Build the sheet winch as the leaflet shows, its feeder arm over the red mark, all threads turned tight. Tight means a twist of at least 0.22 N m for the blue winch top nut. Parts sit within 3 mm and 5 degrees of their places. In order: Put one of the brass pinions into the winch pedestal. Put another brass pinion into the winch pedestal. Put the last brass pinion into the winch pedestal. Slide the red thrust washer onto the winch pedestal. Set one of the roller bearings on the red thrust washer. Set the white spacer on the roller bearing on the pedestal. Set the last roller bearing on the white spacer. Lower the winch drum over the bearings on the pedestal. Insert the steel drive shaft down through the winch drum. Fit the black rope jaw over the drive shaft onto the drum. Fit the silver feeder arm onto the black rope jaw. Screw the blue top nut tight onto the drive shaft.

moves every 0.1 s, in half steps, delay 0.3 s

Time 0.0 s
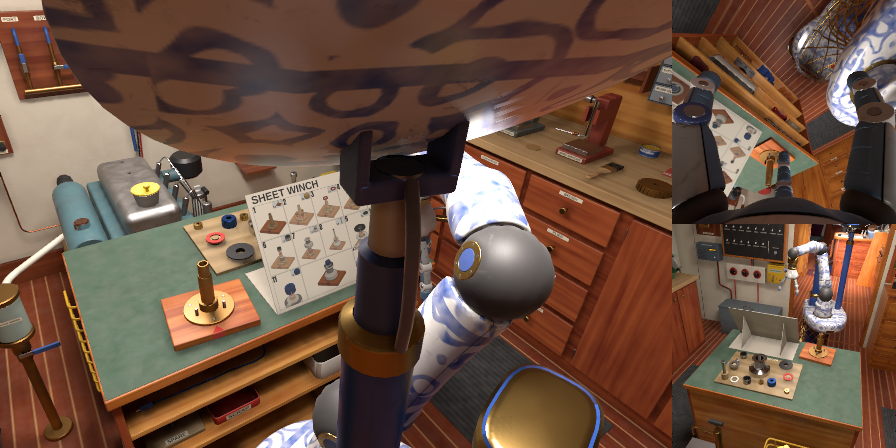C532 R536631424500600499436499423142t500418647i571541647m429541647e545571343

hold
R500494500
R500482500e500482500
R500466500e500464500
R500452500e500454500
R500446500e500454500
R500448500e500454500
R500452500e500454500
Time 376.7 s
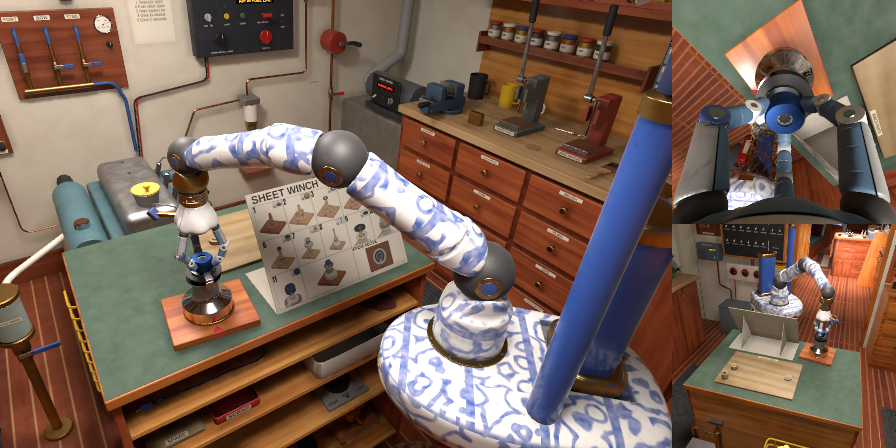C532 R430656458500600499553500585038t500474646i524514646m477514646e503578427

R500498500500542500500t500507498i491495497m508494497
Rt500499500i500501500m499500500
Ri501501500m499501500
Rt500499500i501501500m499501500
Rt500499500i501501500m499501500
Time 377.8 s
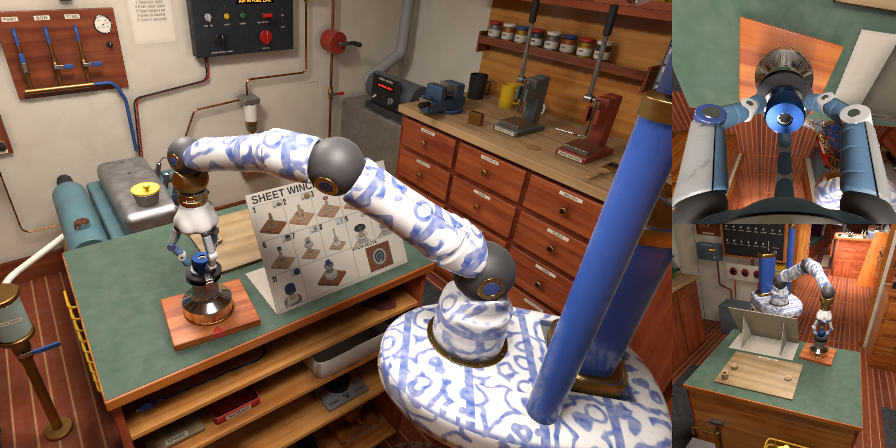C532 R430656458500600500598500518049t500468646i529517647m473517647e502580424

hold
R500500500500474500500
R500500500500444500500
R500498500500418500500
R500498500500400500500
R501500501500392500500
R500500500500388500500
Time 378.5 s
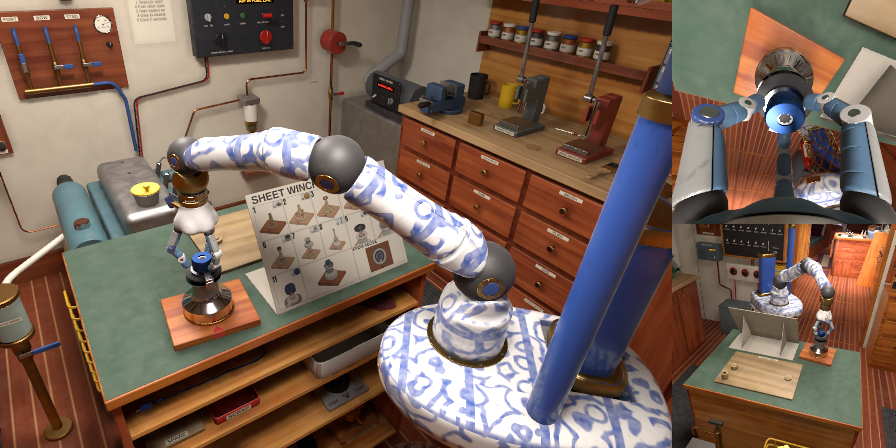C532 R430656458500600500593500536051t500467646i529517647m471517647e503579424

R500498500503390500500
R500498500503390500500
R500500500500390500500
R501500501499390499500
R501500501500390500500
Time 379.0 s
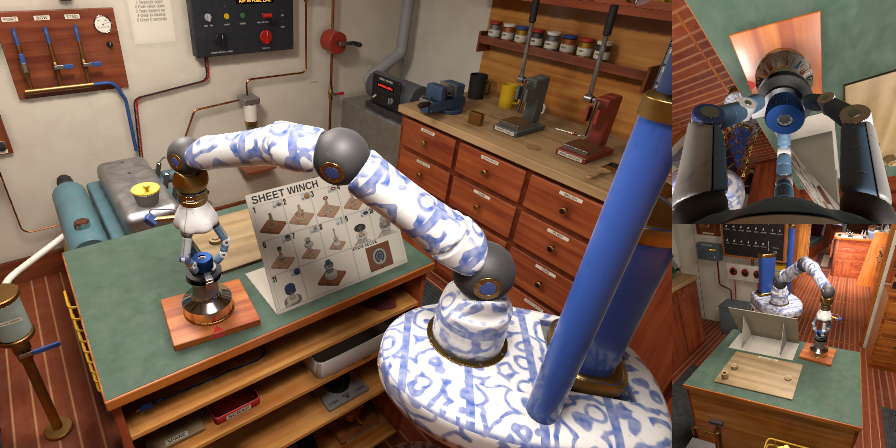C532 R430656458500600500516500599051t500467646i529517647m471517647e504578429

R500498500501390499500
R500498500501390499500
R500500500501390499500
R501500501500390500500
R500500500500390500500
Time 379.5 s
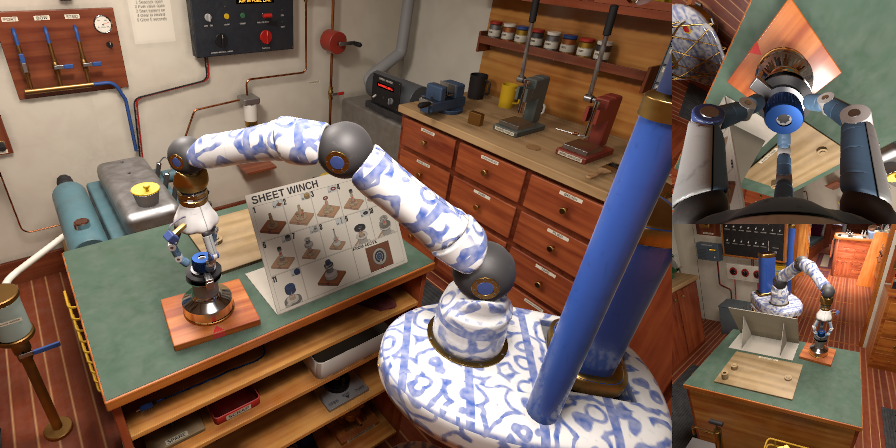C532 R430656458500600500426500567051t500467646i529517647m471517647e506577434

R500500500500390500500
R500500500501390499500
R500498500501388499500
R500500500501390499500
R501500501500390500500
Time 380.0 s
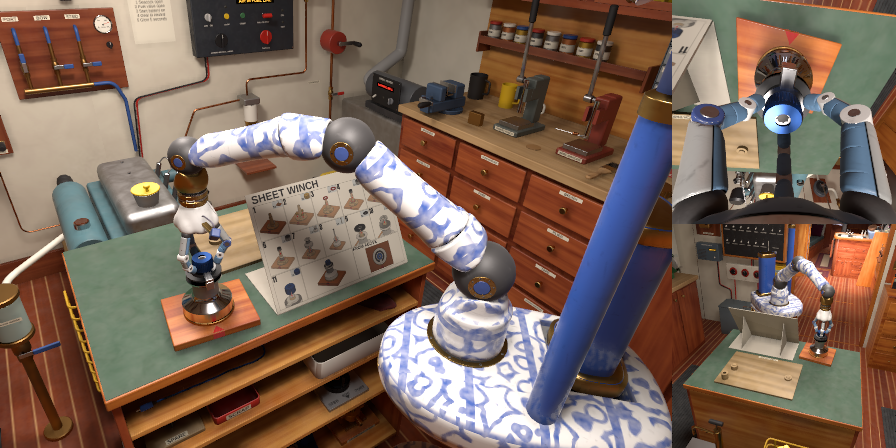C532 R430656458500600500403500475051t500467646i529517647m471517647e507576439

R501500499500390500500
R500500500501388499500
R500500500501388499500
R500500500500390500500
R501498501500394500500
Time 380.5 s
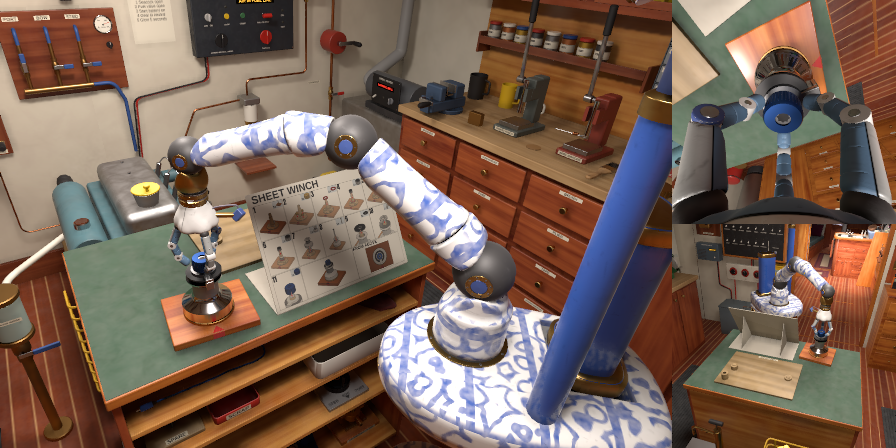C532 R430656458500600500469500405051t500467646i529517647m471517647e509577444

R501498501501406501500
R500500500501428501500
R500500500500460500500
R500500500500484500500
hold
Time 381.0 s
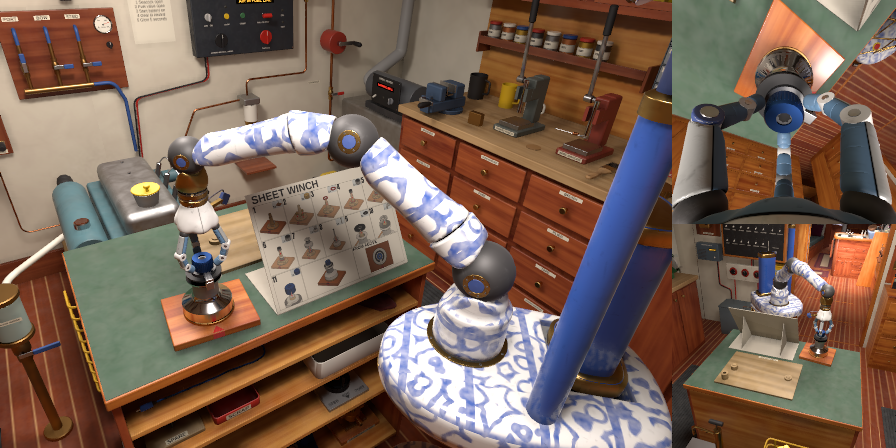C532 R430656458500600500556500417051t500467646i529517647m471517647e510578448

Rt500502500i498498500m503498500
Rt500508500i493496500m508496500
Rt500511500i490494500m511494500
Rt500511500i489494500m511494500
Rt500504498i493496497m507496497
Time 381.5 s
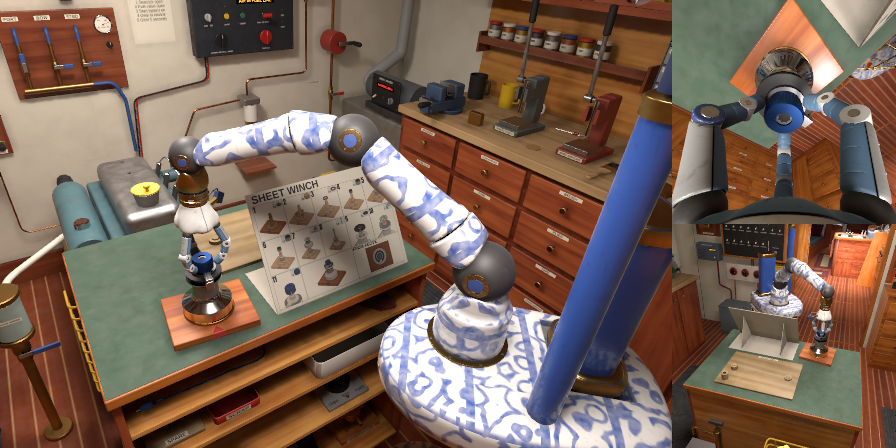C532 R430656458499600500566500425048t500468646i528516647m472516647e510578449

Rt500514493i480488489m519488489
Rt500524487i469482479m530482479
Rt500526486i467482478m532481478
Ri468482479m531482479
Rt500525488
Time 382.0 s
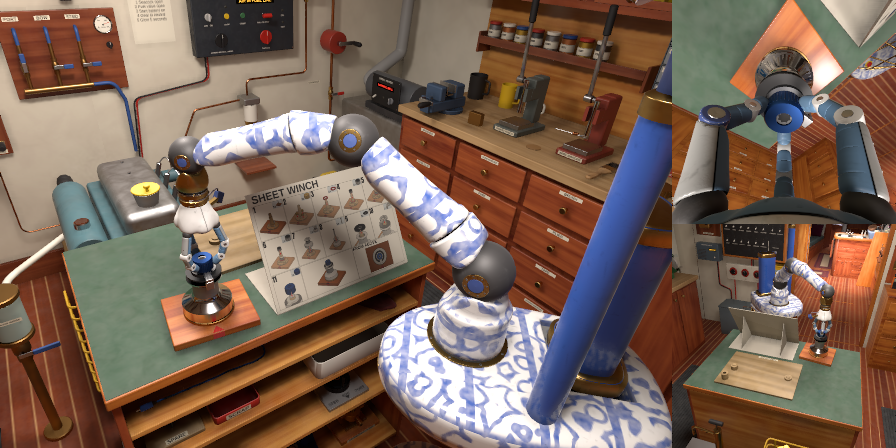C532 R430656458499600500566500425039t500472647i524513647m477513647e510578449

Rt500525488
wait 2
R500498500500526500500
R500498500500554500500
R500498500500580500500
R500498500500598500500
R501498499500606500500
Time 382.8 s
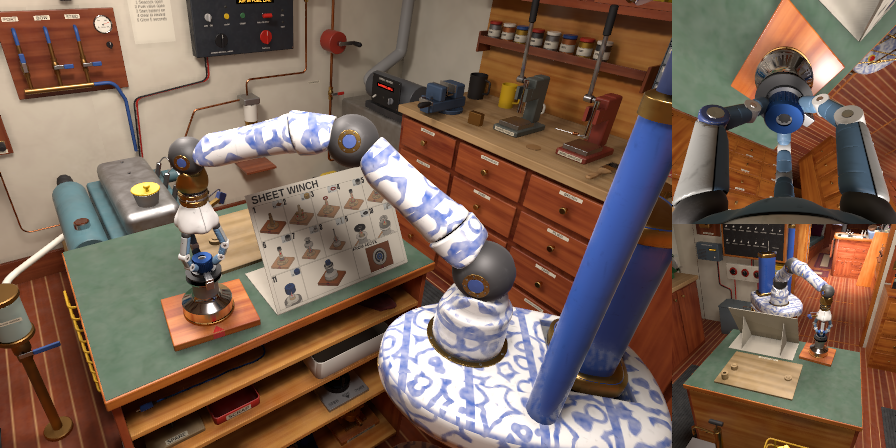C532 R430656458500600500561500421038t500473646i524513646m477513646e510578449

R501498499499608501500
R501498499499608501500
R501498499500606500500
R500498497500606500500
R500498497499606501500
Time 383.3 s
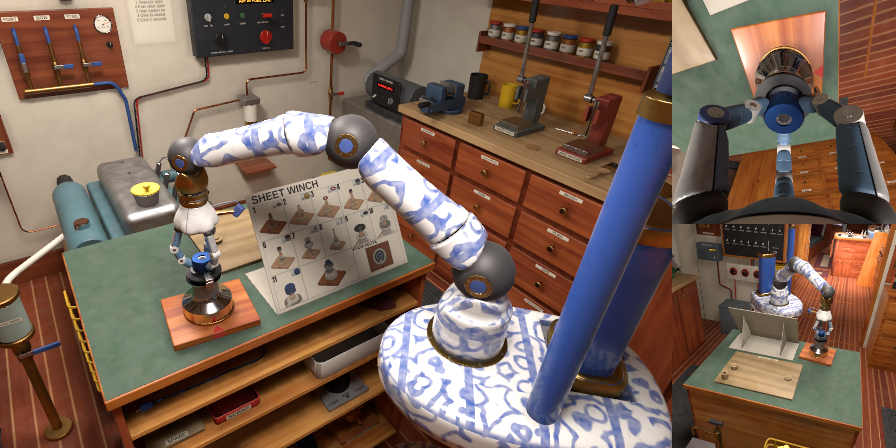C532 R430656458500600500471500404038t500473646i524513646m477513646e509577445

R501498499499608501500
R501498499499608501500
R500498497499608501500
R500498497499608501500
R500498497499606501500
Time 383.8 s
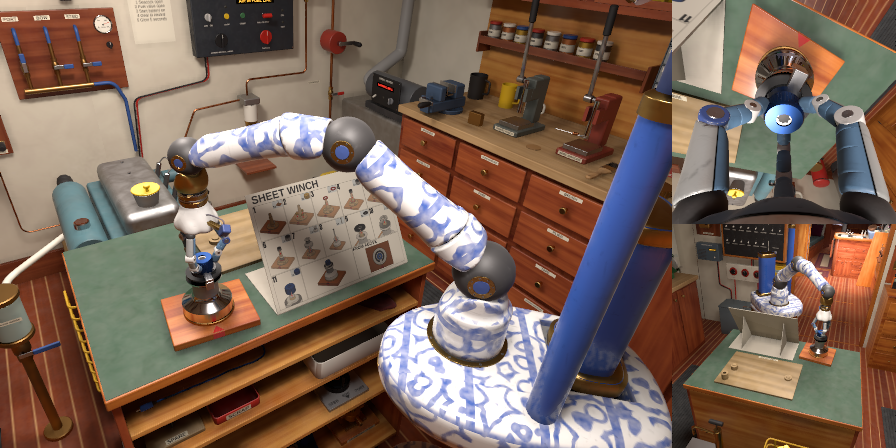C532 R430656458500600500405500470038t500473646i523514646m477513646e508577440

R500498497499606501500
R500498497499608501500
R500498497500608500500
R500498497500608500500
R500498497499604501500
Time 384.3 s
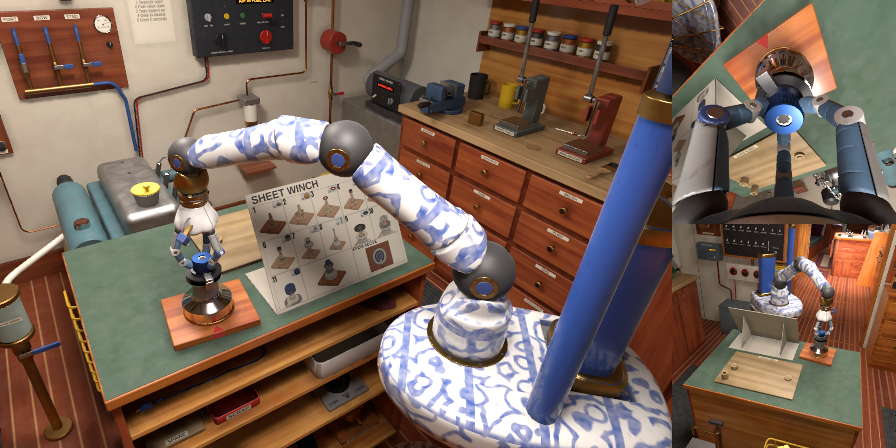C532 R430656458500600500420500561038t500473646i523514646m476513646e506577435

R500498497499590501500
R499498499500574500500
R499498499501558501500
R500498497501548501500
R500498497499544501500
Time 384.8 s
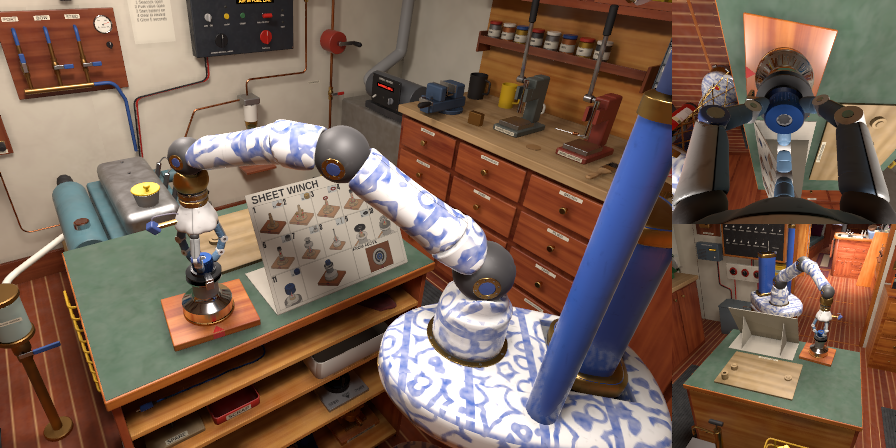C532 R430656458501600499497501600038t500473646i523514646m477514646e505577431

R499498499499544501500
R499498499500542500500
R500498497500542500500
R499498499500544500500
R499498499501544501500
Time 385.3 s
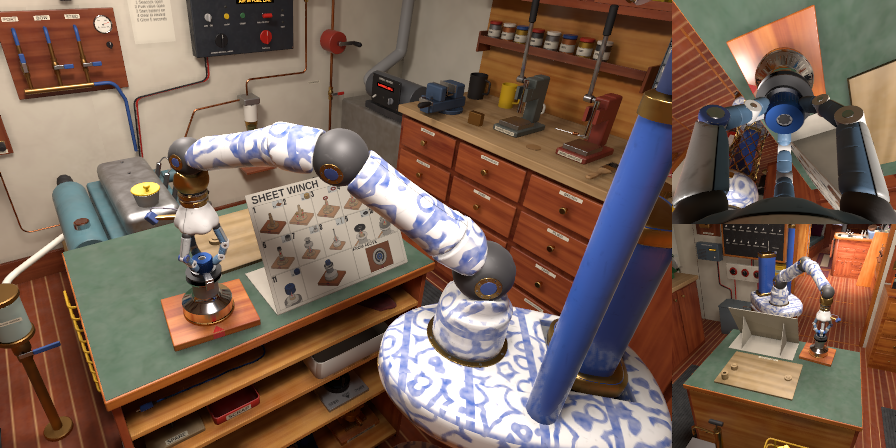C532 R430656458500600499540501592038t500474646i524514646m477514646e504578428

R499498499501542501500
R500498500500542500500
R500498500500544500500t500524489m529479480
R500498500500544500500
R500498500500544500500i466484479m527478481
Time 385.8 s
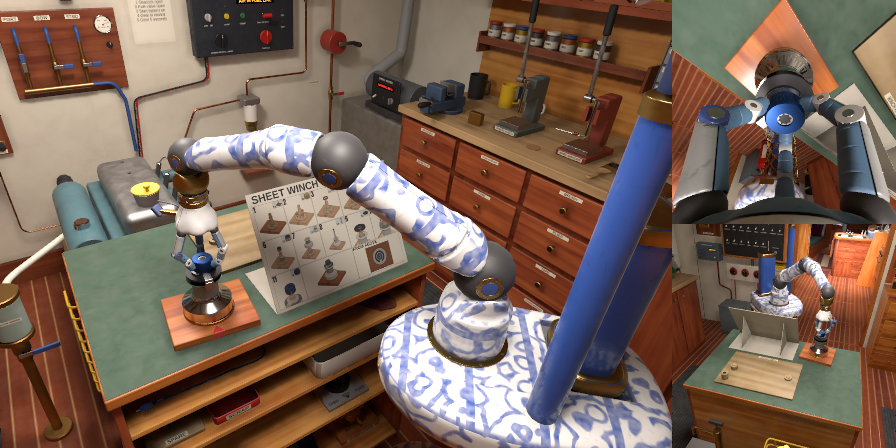C532 R430656458500600500569500573038t500474645i525513646m478515646e503578426

R499498501500544500500
R499498501500534500500i463487479m524476482
R499498501500524500500m523474482
R500500500500500500500
R500500500500492500500i461490479m522472482
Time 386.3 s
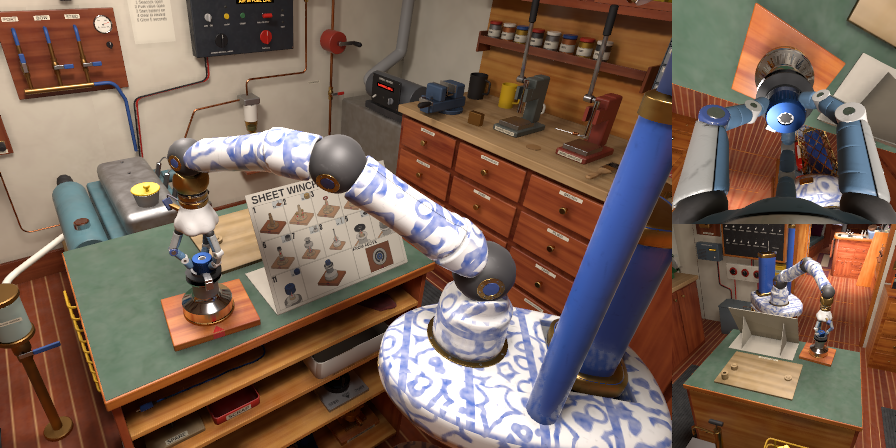C532 R430656458500600500592500539039t500474646i528510646m482518646e503579424

hold
hold
Ri461490478m523472481
Rt501522490i465487480m524476482
Rt500510496i483494494m510487494
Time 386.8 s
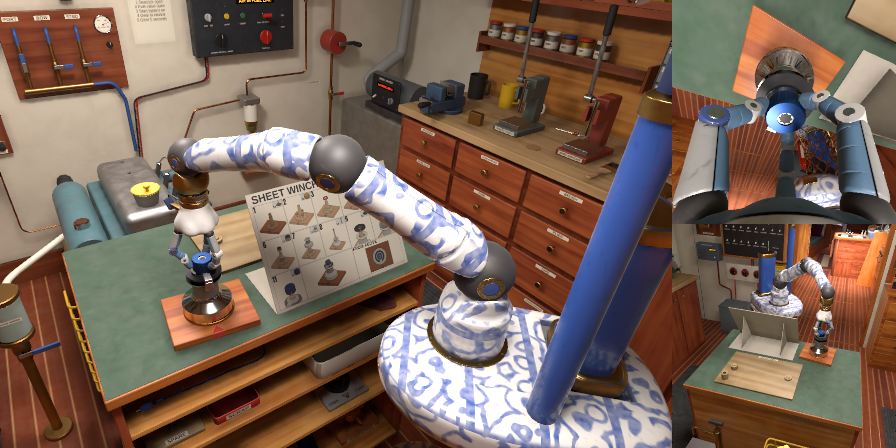C532 R430656458500600500592500539038t500474646i527511646m480517646e503579424

Rt500499500i500500501m500500501
Ri501501500m499500500
Rt500499500i501501500m498500500
Rt500498499i501501499m498500499
Rt500496500i502502500m497501500
Rt500492501i504506500m490502500
Rt500494501i502506500m491501500
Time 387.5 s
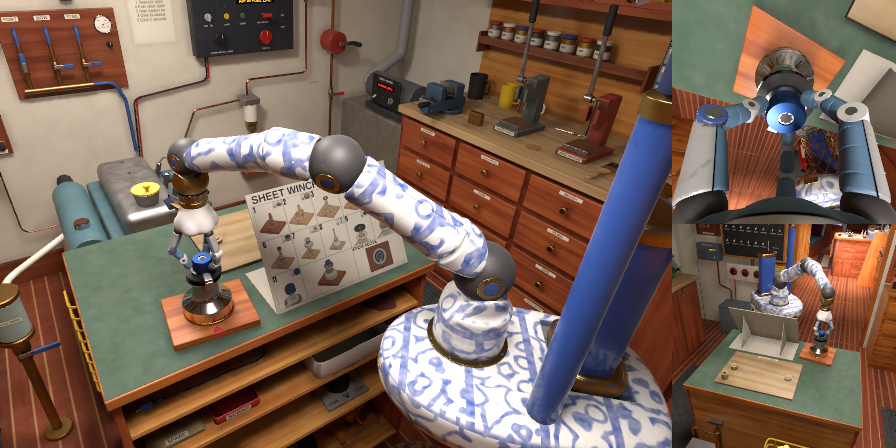C532 R430656458500600500592500538044t500471646i530512647m479519646e503579424

Rm493500501
Ri499502500m497499500
R500492500
R500484500
R501468501
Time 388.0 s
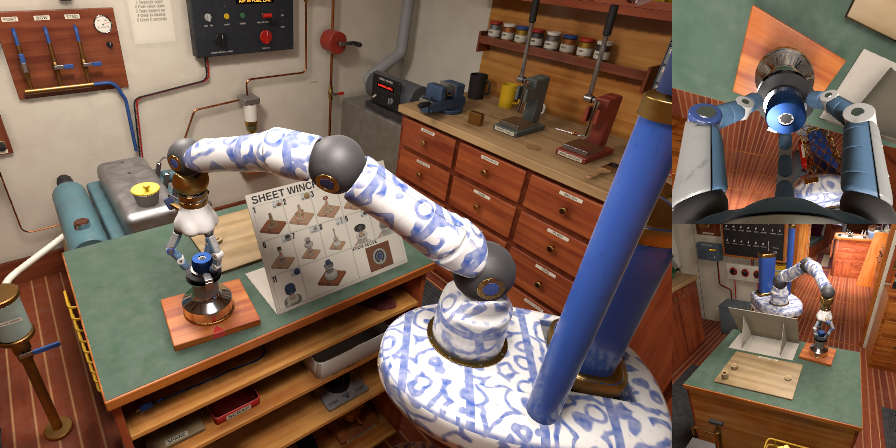C532 R430656458500600500593500538057t500464646i533517647m470520646e503579424

R503450500
R511436498
R526428493
R543434488
R556444484
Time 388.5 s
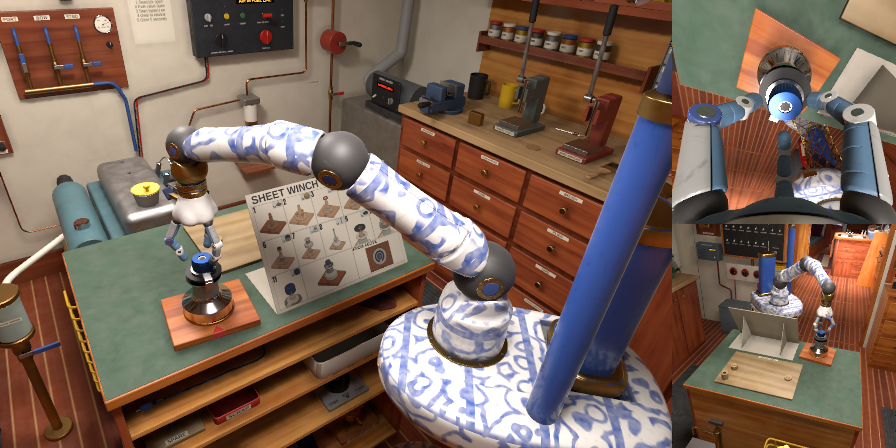C532 R431648458500600500593500538057t500464646i532518647m469519646e504578425

R557460486
R552474486
R539484489
R524490494
R511496498
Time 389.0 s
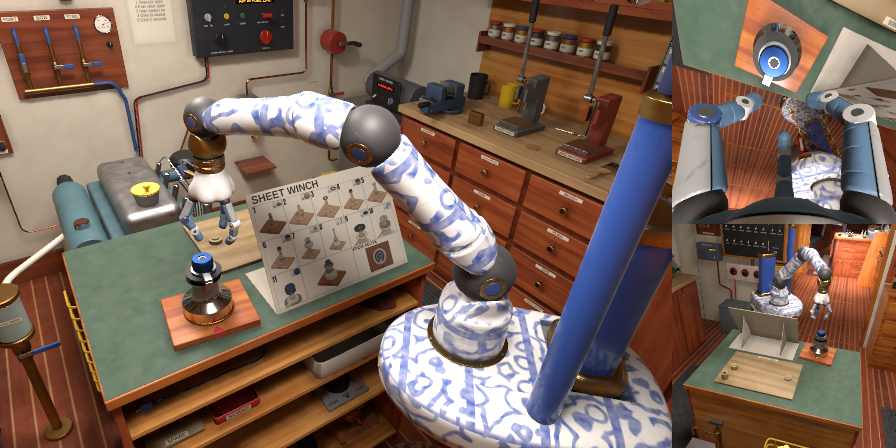C532 R443634455499600500593501538057t500464646i532518647m469519646e515565421

R504498499
hold
hold
hold
hold
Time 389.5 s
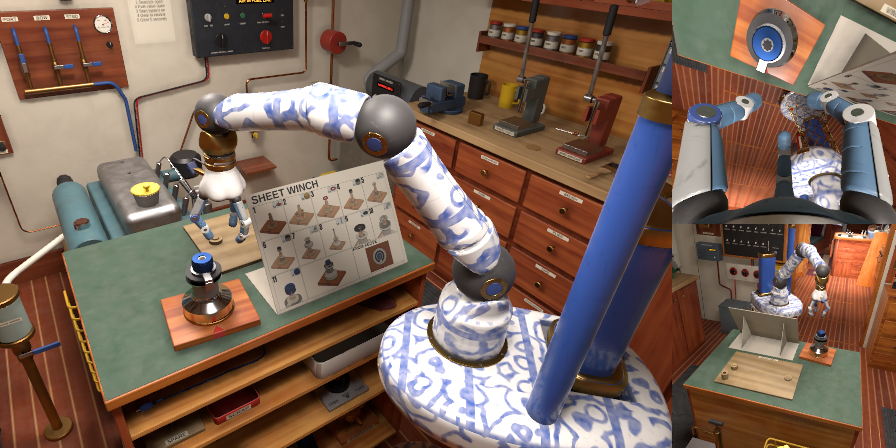C532 R447633453500600500593500538057t500464646i532518647m469519646e520560419

hold
hold
hold
hold
hold
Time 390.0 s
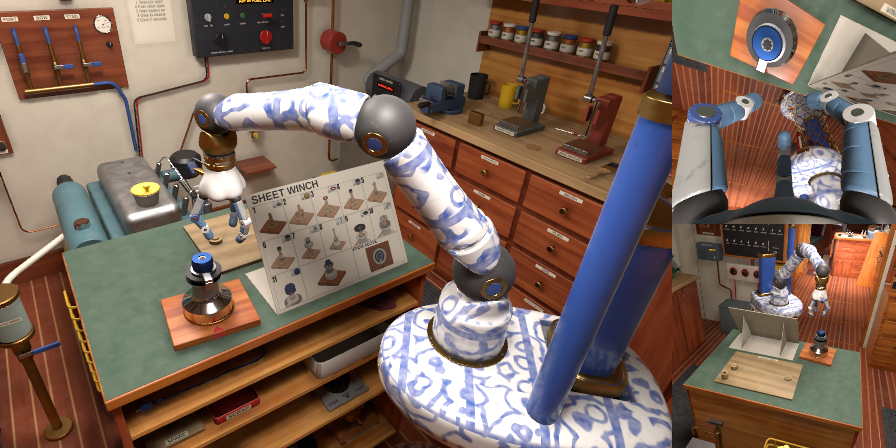C532 R447633453500600500593500538057t500464646i532518647m469519646e520561419

done
